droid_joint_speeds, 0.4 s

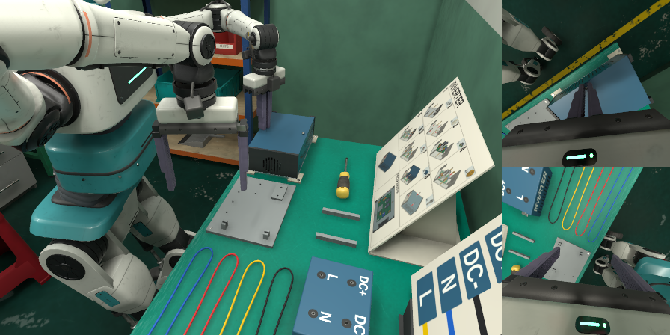R joints 142 45 -127 129 -60 73 -26, 328 -186 189, 0 0 -100, -100 -7 0, 128. L joints 93 55 -92 115 -89 90 -160, 408 237 95, -1 0 -100, 63 77 0, 7. Torso joints 326. Base. Camera 474 -690 579, -10 82 -57, 99 10 -3

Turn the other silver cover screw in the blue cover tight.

[0.00, 0.00, 0.00, 0.00, 0.01, 0.00, 0.00, 0.00, 0.06, 0.01, -0.06, 0.02, 0.01, -0.04, 1.29, 0.86, -0.002, 0.000, 0.000, 0.000]
